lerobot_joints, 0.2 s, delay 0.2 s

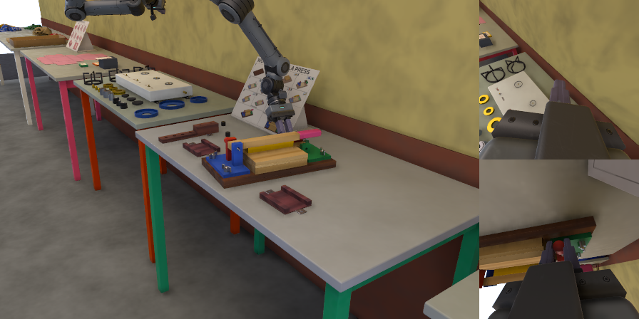R joints 30 58 -77 57 -54 -40 22, 258 -669 877, -25 -58 -78, 92 -39 -1, 21. L joints 6 51 -29 125 50 -70 24, 535 408 1262, 80 43 -42, 48 -88 0, 0. Torso joints 666. Base. Camera -958 -1588 1407, 67 64 -38, 69 -72 0
{"right_j1.pos": 29.7, "right_j2.pos": 58.0, "right_j3.pos": -77.4, "right_j4.pos": 57.2, "right_j5.pos": -54.0, "right_j6.pos": -39.8, "right_j7.pos": 22.0, "right_grip.pos": 22, "left_j1.pos": 6.0, "left_j2.pos": 51.4, "left_j3.pos": -29.3, "left_j4.pos": 124.6, "left_j5.pos": 50.4, "left_j6.pos": -70.3, "left_j7.pos": 24.3, "left_grip.pos": 0, "t1.pos": 665.6, "forward.pos": 0.0, "left.pos": 0.0, "turn_left.pos": 0.0}

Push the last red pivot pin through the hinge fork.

{"right_j1.pos": 28.8, "right_j2.pos": 59.3, "right_j3.pos": -78.1, "right_j4.pos": 54.4, "right_j5.pos": -50.4, "right_j6.pos": -36.8, "right_j7.pos": 18.3, "right_grip.pos": 0, "left_j1.pos": 5.9, "left_j2.pos": 51.5, "left_j3.pos": -29.2, "left_j4.pos": 124.7, "left_j5.pos": 50.4, "left_j6.pos": -70.3, "left_j7.pos": 24.3, "left_grip.pos": 0, "t1.pos": 665.5, "forward.pos": 0.0, "left.pos": -0.1, "turn_left.pos": 0.0}
